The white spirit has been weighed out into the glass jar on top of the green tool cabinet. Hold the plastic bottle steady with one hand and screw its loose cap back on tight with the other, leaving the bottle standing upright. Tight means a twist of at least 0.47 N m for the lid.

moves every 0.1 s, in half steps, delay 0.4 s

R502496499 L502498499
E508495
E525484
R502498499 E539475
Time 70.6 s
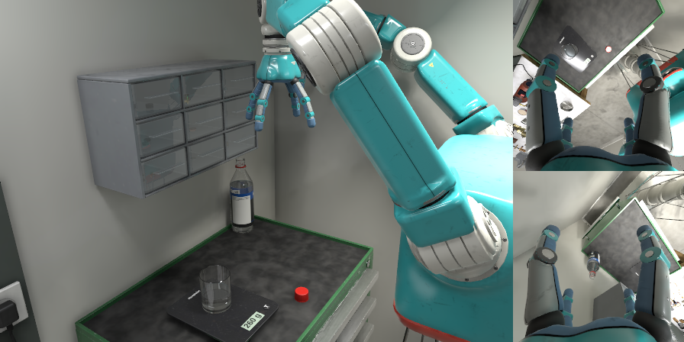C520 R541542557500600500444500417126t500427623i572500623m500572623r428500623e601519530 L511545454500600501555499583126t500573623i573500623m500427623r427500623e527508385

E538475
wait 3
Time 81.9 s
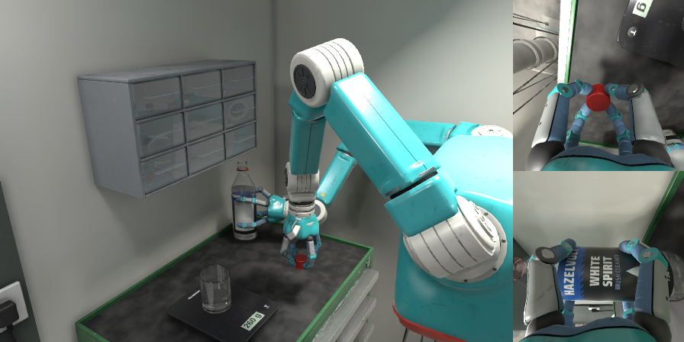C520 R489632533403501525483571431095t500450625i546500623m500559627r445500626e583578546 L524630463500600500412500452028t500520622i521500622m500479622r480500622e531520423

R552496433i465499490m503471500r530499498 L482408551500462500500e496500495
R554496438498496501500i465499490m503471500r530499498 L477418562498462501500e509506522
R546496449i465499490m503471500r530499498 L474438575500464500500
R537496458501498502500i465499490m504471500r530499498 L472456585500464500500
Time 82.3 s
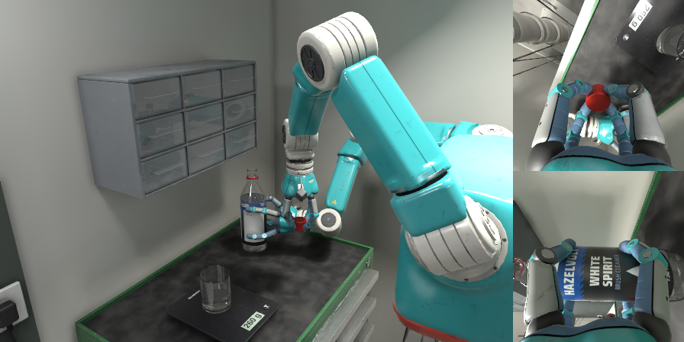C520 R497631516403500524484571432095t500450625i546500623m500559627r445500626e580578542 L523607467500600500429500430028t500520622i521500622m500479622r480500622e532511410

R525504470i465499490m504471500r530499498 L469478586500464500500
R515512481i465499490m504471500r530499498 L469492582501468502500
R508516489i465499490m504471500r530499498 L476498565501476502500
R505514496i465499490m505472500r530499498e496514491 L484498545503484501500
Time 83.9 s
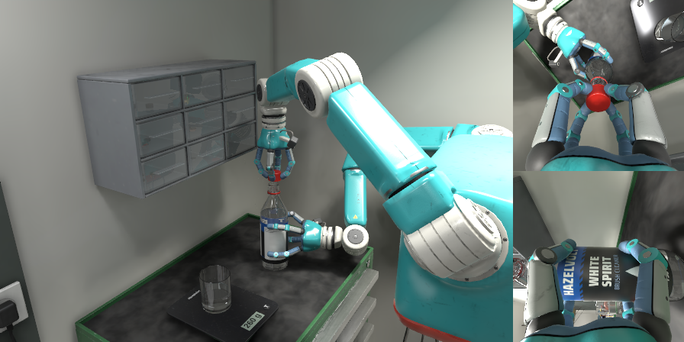C520 R510636500402500521485571431094t500451624i545500623m500559627r444500626e577583537 L509592500500600500473500404027t500520622i520500622m500479622r480500622e533527432

Rt501514499i465498490m506473500r529498498 L502510499
Rt501514500i465498491m506473501r529498499
Rt501514500i465498491m506473501r529498499
Ri465498491m506473501r529498499
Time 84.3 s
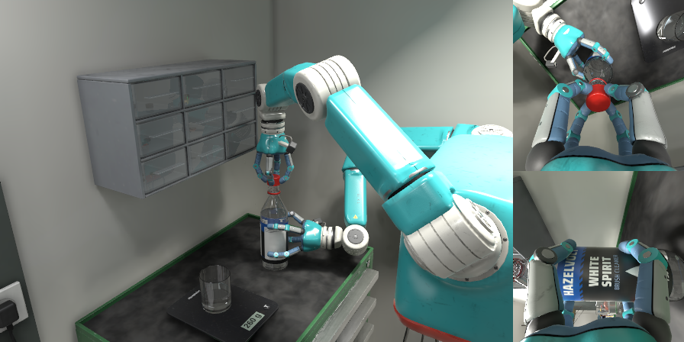C520 R510636500402500521485571431094t500451625i545500623m500559626r444500626e577583537 L509595500500600500473500404027t500520622i520500622m500479622r480500622e532528433

Rt501513499i465498491m506473501r529498499
Rt501513499i465498491m507473501r529498499 L502498499
Rt501513499i466498491m507473501r529498499 L502504499
Rt501513499i466498491m507473501r529498499 L502512499
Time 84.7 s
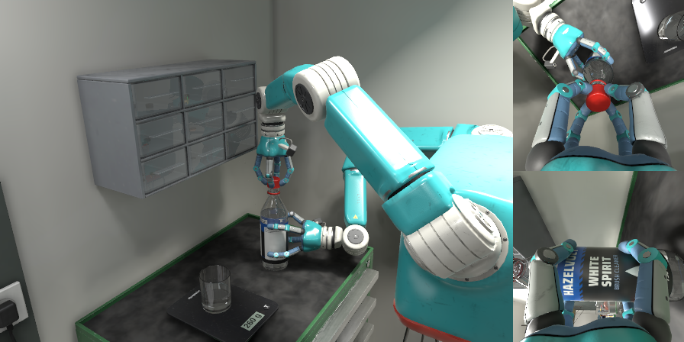C520 R510636500402500521485571431094t500451625i545500623m500559626r444500626e577583536 L509597500500600500473500404027t500520622i520500622m500479622r480500622e532528433

Rt501513499i465498491m507474501r529498499 L502514499
Rt501513499i465498491m507474501r529498499 L500510500500504500500
Rt501513499i465498491m507474501r528498499 L500504500500522500500
Rt501513499i465498491m507474501r528498499 L502504499499548498500
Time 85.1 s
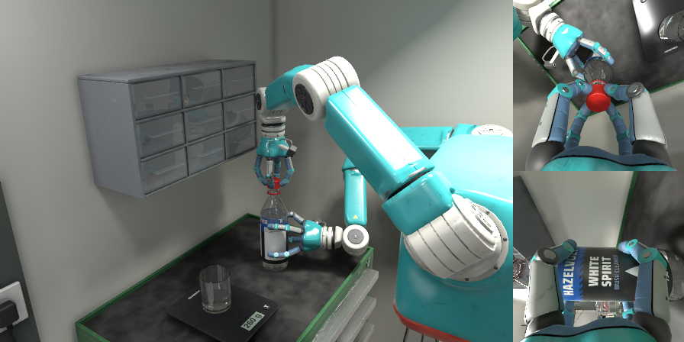C520 R510636500402500521485571431094t500452625i545500624m500559626r444500626e577583536 L509597500500600500473500404027t500520622i520500622m500479622r480500622e532528433

Rt501513499i465498491m507474501r528498499 L502504499499578498500e471516490
Rt501513499i465498491m507474501r528498499 L500504500500598500500
Rt501513499i466498491m507474501r528498499 L500504500500608500500
Rt501513499i466498491m507474501r528498499 L503504501499612498500
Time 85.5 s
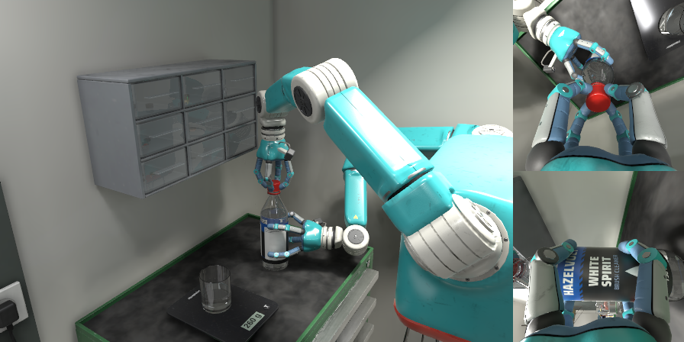C520 R511636500402500521485571431094t500452625i545500624m500559626r444500626e577583536 L509599500500600500462500407027t500520622i520500622m500479622r480500622e531529433

Rt501513499i465498491m507474501r528498499 L503504501499612498500
Rt501513499i465498490m507474501r528498499 L500502500501612497500
Rt501514499i465498491m507474501r528498499 L502502499501612497500
Rt501513499i466498491m507474501r528498499 L502502499502612499500
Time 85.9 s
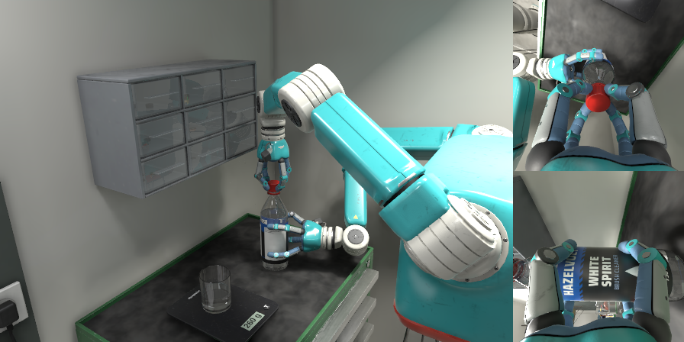C520 R511636500402500521485571431094t500452625i545500624m500559626r444500626e577583536 L509599500500600500411500455027t500520622i520500622m500479622r480500622e525532431

Rt501513499i466498491m508474501r527498499 L502502499500612500500
Rt501513499i465498491m508474501r527498499 L502502499500612500500
Rt501513499i465498491m508475501r527498499 L502502499502612499500e486514498
Rt501513499i468498492m508475501r528498499 L503498510496622502500
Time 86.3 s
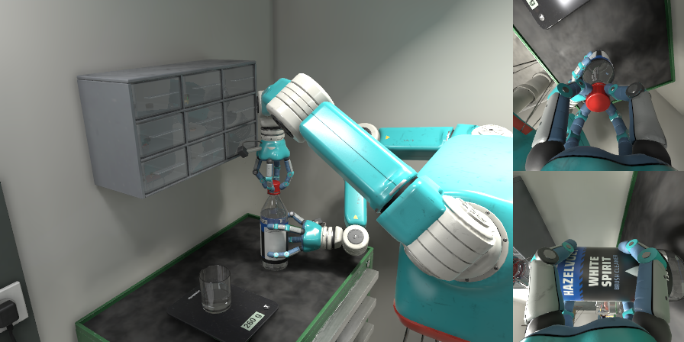C520 R510636500402500521485571431094t500452625i545500624m500559626r444500626e577584536 L509599500500600500406500535027t500520622i520500622m500479622r480500622e520536430

Rt501512499i468498492m508475501r529498499 L505498529489628510500
R503498514498500501500t501512499i468498492m508475501r529498499 L503500516498500501500
Rt501512499i463498489m508475501r528498499
Rt501512499i464498489m508475500r528498499
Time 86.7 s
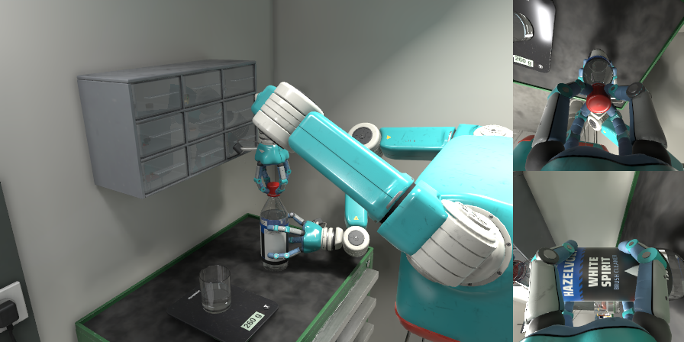C520 R510635498402500522485573434092t500453625i545500624m500558627r443500626e577583536 L508600496504600507454496589027t500520622i520500621m500480621r479500622e514538425

R498498501t501512499i468498492m508475500r528498499
Rt501512499i468498492m508475500r528498499
Rt501512499i468498492m508475501r528498499
R501496502t501512499i468498492m508475501r528498499 L502500504493508503500
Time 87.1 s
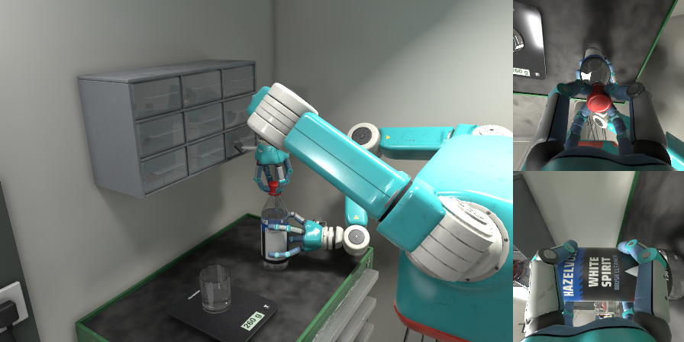C520 R511636499402499521485573433092t500453625i545500624m500559627r443500625e577583536 L509600498506599509459494591027t500520622i520500621m500480621r479500622e512539422

R504494500t501512499i468498492m508475501r528498499 L506496504489508505500
R509490496t501512499i467498492m508475501r528498499 L511492504488506508500
R516486492t501512499i468498492m508475501r528498499 L518488505487508511500
R521484488t501512499i465498490m508475501r528498499 L525486501486508511500
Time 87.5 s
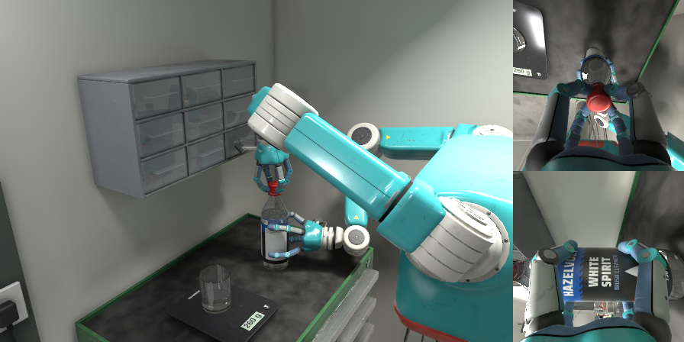C520 R511635499402499522485573434092t500453625i545500624m500558626r443500625e577583536 L509600498506599509459495591027t500520622i520500621m500480621r479500622e512539422

R524484486t501512499i462498489m508475501r527498499 L530486497488508512500
R522486485t501512499i462499489m508475501r527498499 L526488494493506512500
R519488484t501512499i463499489m508475501r527498499 L524490495496506515500
R516492488t501512499i464499490m508475501r527498499 L521494497
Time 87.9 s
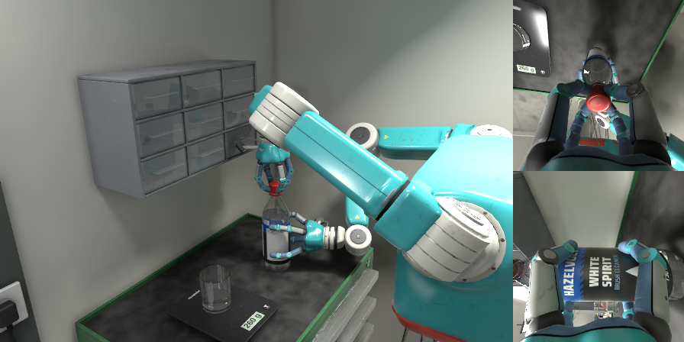C520 R512635499402500522485573433092t500453625i545500624m500559626r443500626e577583536 L510599498506600504460498591027t500520622i520500621m500480622r479500622e514538424

R511500490t501512499i464499490m508475501r527498499 L513504496
R504506494t501512499i464499490m508475501r526498499 L504508498
R502504495t501512499i464499490m508475501r526498499 L500508500
R503500496t501512499i464499490m508475501r526499499
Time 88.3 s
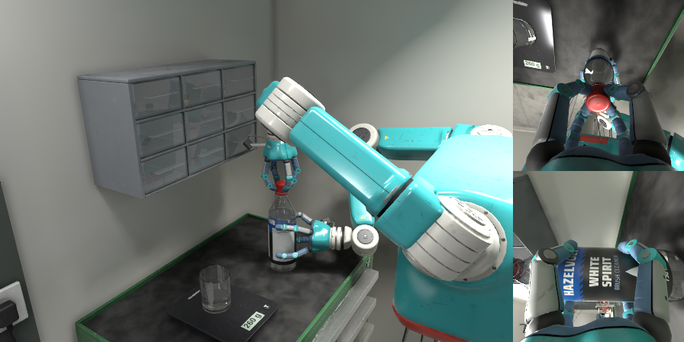C520 R516634496402500522485572432093t500453625i544500624m500559626r444500626e577584536 L515598496502600498462502592027t500520621i520500621m500479622r480500622e516537426

Rt501512499i465499490m508475500r526499499
Rt501512499i465499490m508475500r526499499
Rt501512499i465499490m508475500r526499499
Rt501512499i465499491m508475501r526499499
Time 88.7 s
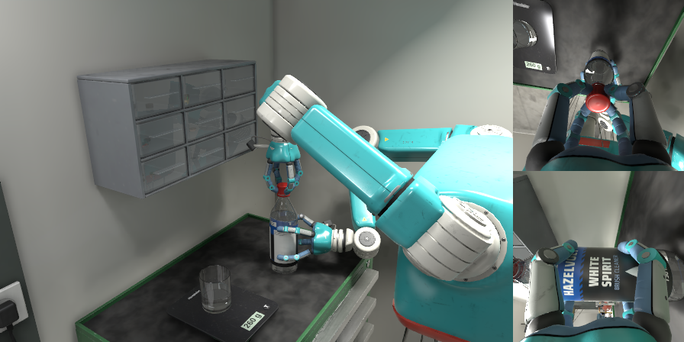C520 R517636496402500522485571432093t500453625i544500624m500559626r444500625e577585536 L515600496500600498462502593027t500520621i520500621m500479622r480500622e517536426

Rt501512499i465499491m508475501r526499499 L502502499500514500500
Rt501512499i465499490m508475501r526499499 L502502499502538499500
Rt501512499i465499490m508475501r526499499 L500504500504562498500i461499469m500540467
Rt501512499i465499490m508475501r526499499 L500504500502580499500
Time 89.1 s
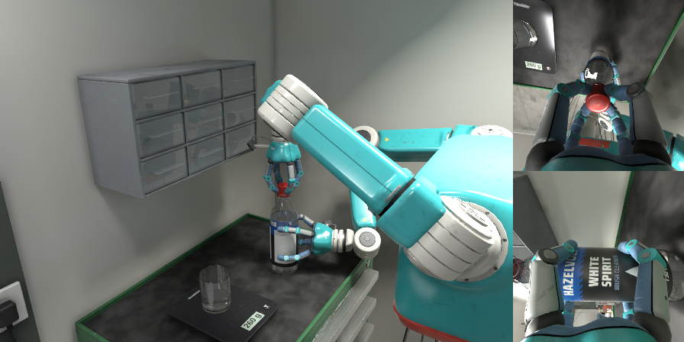C520 R517636496402500522484571432093t500453625i544500624m500559626r444500625e577585536 L515600496499600498462502593027t500520621i520500621m500479622r480500622e517536426

Rt501512499i465499490m508475501r526499499 L502502499502592499500
Rt501512499i465499491m508475501r526499499 L501502502502596499500
Rt501512499i465499490m508475501r526499499 L500502500500594500500e492516502
Rt501512499i465499491m508475501r526499499 L500502500500594500500
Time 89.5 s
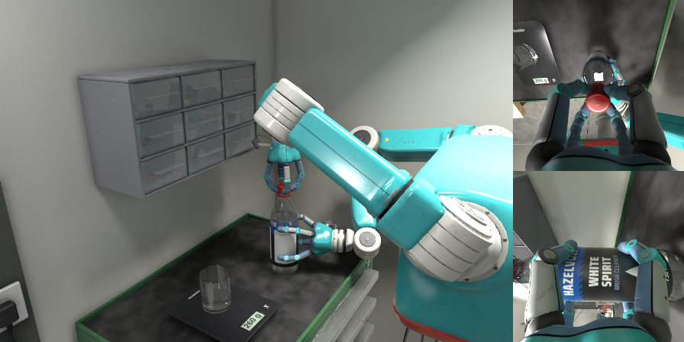C520 R517636496402500522484571432093t500453625i545500624m500559626r444500625e577585536 L515600496500600500494500600027t500520621i520500621m500479622r480500622e515537425

Rt501512499i466499491m508475501r526499499 L503502501499594498500
Rt501512499i465499490m508475500r526499499 L501502502501594497500
Rt501512499i465499490m508475501r526499499 L500502500502596499500
Rt501512499i465499490m508475501r526499499 L500502500502596499500
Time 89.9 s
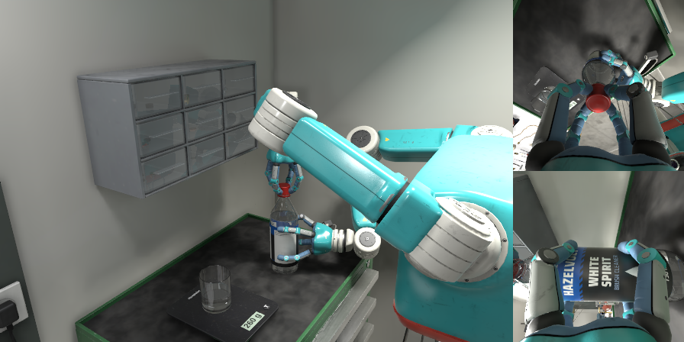C520 R517636496402500522485572432093t500453625i545500624m500559626r444500625e577585536 L515600496500600500552501585027t500520621i520500621m500479622r480500622e512541424

Rt501512499i466499491m508475501r526499499 L503500501500596500500e495512503
Rt501512499i466499491m508475501r526499499 L501500502500594500500
Rt501512499i466499491m508475501r526499499 L503500501501592497500
Rt501512499i466499491m508475501r525499499 L502500499501588497500
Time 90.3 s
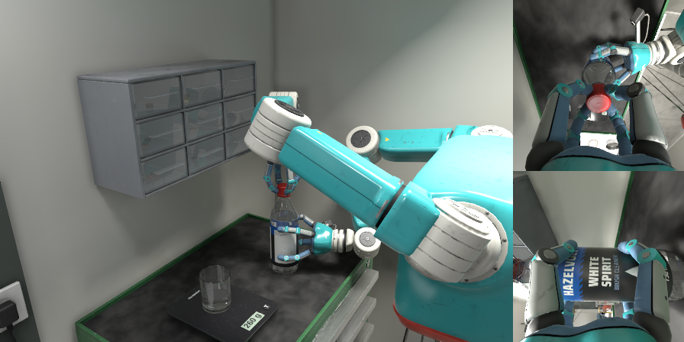C520 R517636496402500522485572432093t500453625i545500624m500559626r444500625e577585536 L515600496500600500597500523027t500520621i520500621m500480622r480500622e510544424

Rt501512499i468499492m508475500r525499499 L502500499500578500500
Rt501512499i468499493m508475501r525499499 L503500501500568500500
Rt501512499i468499493m508475501r525499499 L503500501500556500500
Rt501512499i469499493m508475500r525499499 L504500498502546499500
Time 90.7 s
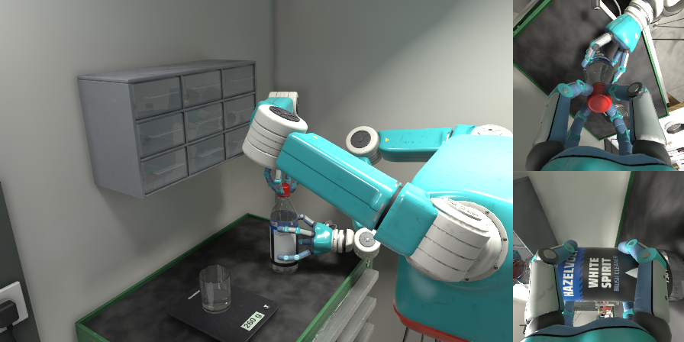C520 R517636496403500524484572432092t500453625i545500624m500559626r444500626e577586535 L515600496500600499591500459027t500520622i519500621m500479622r479500622e509547424

Rt501512499i468499493m508476500r524499499 L504500500502534499500t500475484i461499468r539499469
Rt501512499i468499493m508476500r524499499 Li461499468m500542466r539499469
Rt501512499i469499493m508476500r524499499 Lt500476485i461498468r539498470
Rt501512499i469499493m508476500r524499499 Li461498468r539498470
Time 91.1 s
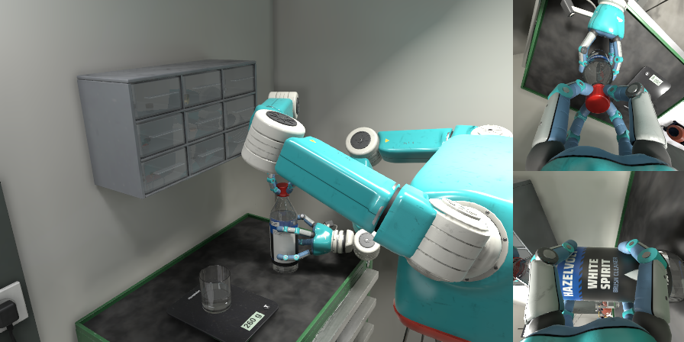C520 R517635496403500526482572433092t500452625i545500623m500558626r444500626e576586535 L515600496499600499570500429027t500518621i519500621m500478622r479500622e508549424

Rt501511500i470499494m505477501r522499499 Lt500478486i462498470m500541468r538498472
R502502495t501506500i485500499m503489501r511500500 Lt500489495i479499489m500524489r521499490
Rt500499500i500500501m500501500r499500500 Lt500501500i499500500m500501500r501500500
Rt500499500i501500500m500502500r498500500 Lt500502500i501500500m500499500r499500500
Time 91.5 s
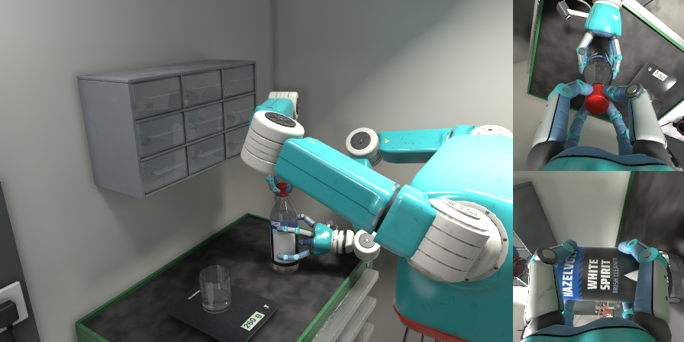C520 R517635496404500527481572433092t500452625i545500623m500558626r445500626e576587535 L515600496499600500563500423027t500517621i520500621m500477622r480500622e507550424

Rt500498500i502500500m500503500r497500500 Lt500503500i502500500m500499500r497500500
Rt500497500i502500500m500502501r497500501 Lt500503500i503500500m500498500r498500500
Rt500487500i512500500m500504500r491500500 L500500500t500510501i509500501m500492500r493500500
Rt500479498i526500499m500507498r488500498 Lt500522501i518500501m500484500r482500499
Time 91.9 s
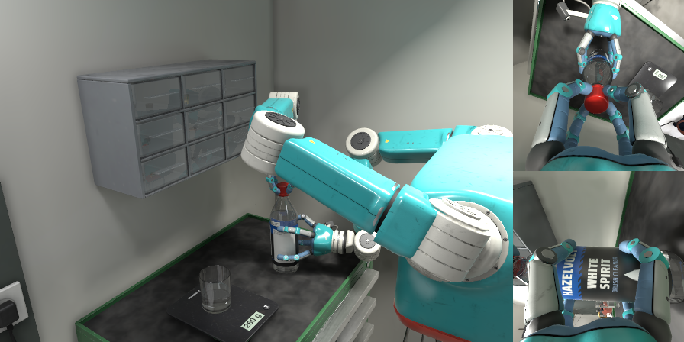C520 R517636496403499526482572433096t500450625i547500623m500559626r443500626e576587535 L515600496499600500562500422030t500518621i521500622m500475623r478500623e508550424

Rt500480497i529500496m500509497 L502498499500502500500t500524501i517500501r482500500
R501498502t500489498i515500498m500509496 Lt500515501r488500500
Rt500498500i502500500m500505498r497500499 L502496499t500503500r496500500
Rm500501499 Li503500500
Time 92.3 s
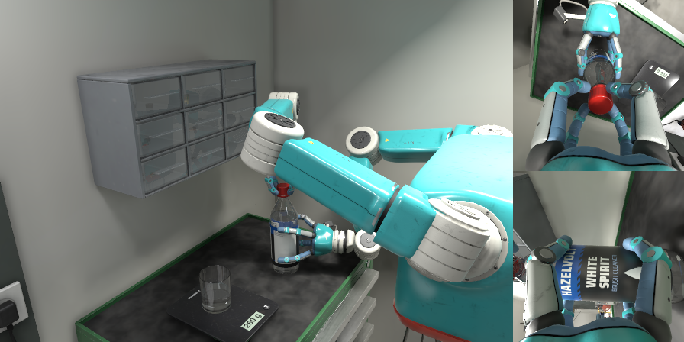C520 R517636495402500522485572433111t500441625i555500623m500565626r436500626e577586535 L515600496500600500559500420042t500526622i526500622m500471623r472500623e507550424

Lt500497500
Ri498500501 L502484499
R504498498 L502466499
R516496497 L502450486
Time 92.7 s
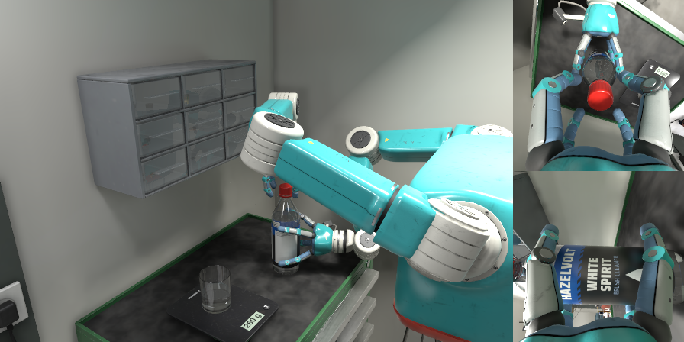C520 R517636495402500522485573433126t500426623i575500622m500573623r428500624e577585535 L515600496500600500559500419072t500544623i540500623m500459623r458500623e507550424

R534494492e499500498 L501438466e498464472
R555492489e506510508 L500448440e484464448
R573490485500496500500e519528526 L501472415e468476424
R578488491500488500500e535532545 L501488406e465486415
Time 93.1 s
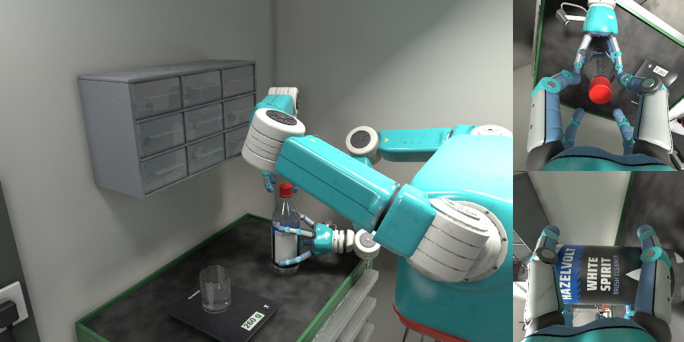C520 R518636495402500522485573433126t500427623i573500623m500573623r427500624e577585535 L515596496500600500559500419070t500542623i541500623m500458623r458500623e508549424

R574486502500480500500e547520560 L500494413
R563486507500478500500e548508559 L500494431
R547488506500482500500e546508549 L502494448
R528492502500488500500e532508529 L500496469
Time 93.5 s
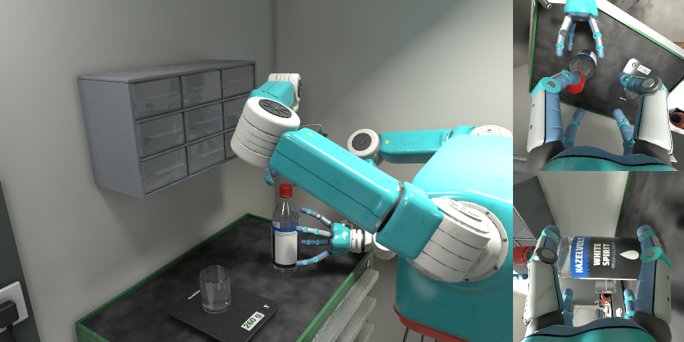C520 R530635493402500519487573432126t500427623i573500623m500573623r427500624e579588538 L515588481499600500559500419070t500542623i541500623m500458623r458500623e504542413

L500498487
R502498499500500500500 L503498505500500500500
L503496507
hold
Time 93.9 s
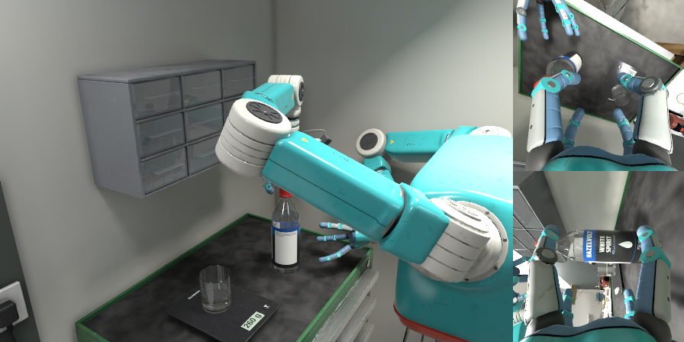C520 R542632494400501505497573431126t500427623i573500623m500573623r427500624e588591550 L515587468499600500559500419070t500542623i541500623m500458623r458500623e500541399

R502496499
hold
hold
Re484486485
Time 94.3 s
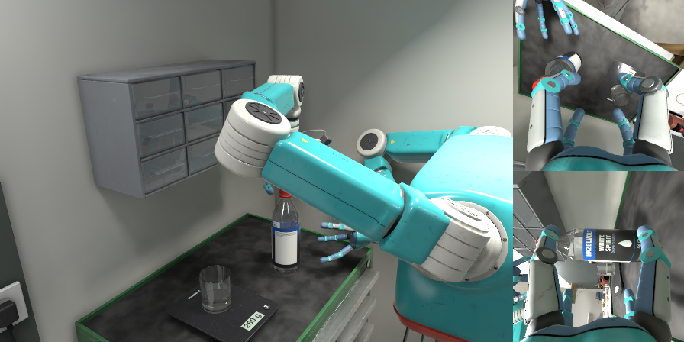C520 R542633494400501505497573431126t500427623i573500623m500573623r427500624e589591550 L515587468500600500559500419070t500542623i541500623m500458623r458500623e500541398

Re468470471
Re462464463
Re473474471
hold
hold
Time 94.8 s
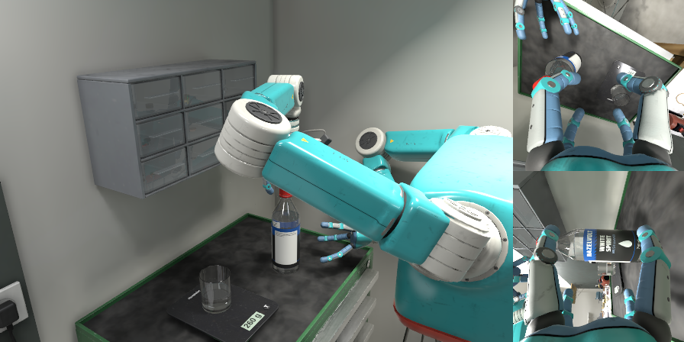C520 R542632494400501505497573431126t500427623i573500623m500573623r427500624e588590549 L515587468500600500559500419070t500542623i541500623m500458623r458500623e500540398

hold
hold
hold
hold
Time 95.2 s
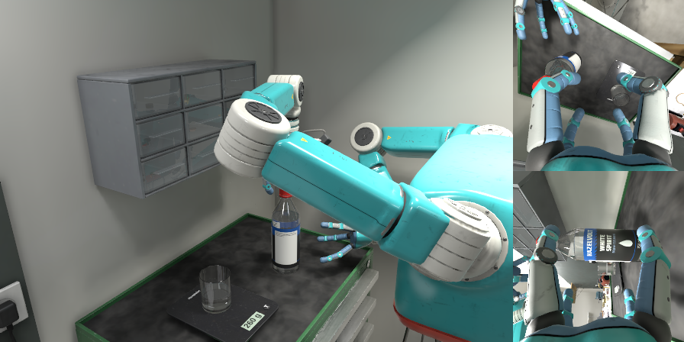C520 R542632494400501505497573431126t500427623i573500623m500573623r427500624e582584544 L515587468500600500559500419070t500542623i541500623m500458623r458500623e500540398

hold
hold
hold
hold
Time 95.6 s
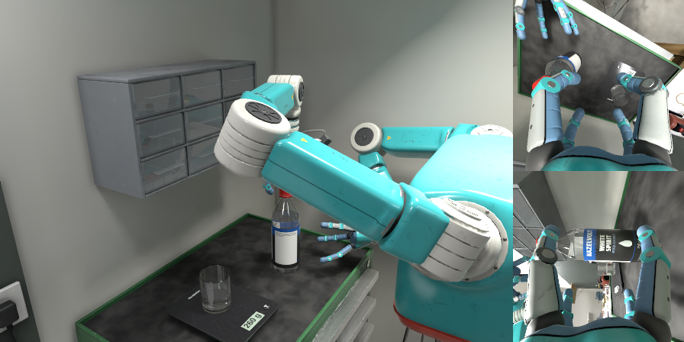C520 R542632494400501505497573431126t500427623i573500623m500573623r427500624e582584544 L515587468500600500559500419070t500542623i541500623m500458623r458500623e500540398

hold
hold
hold
hold
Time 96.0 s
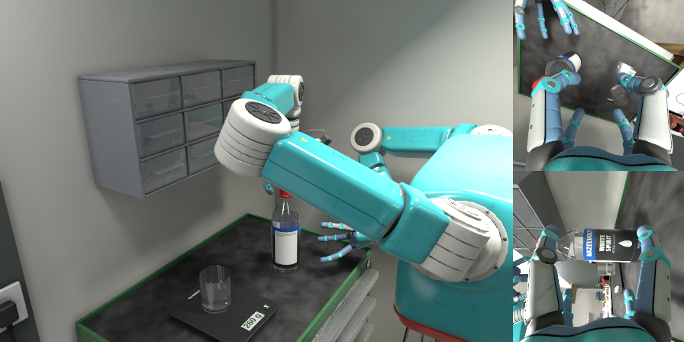C520 R542633494400501505497573431126t500427623i573500623m500573623r427500624e582584544 L515587468500600500559500419070t500542623i541500623m500458623r458500623e500540398

done
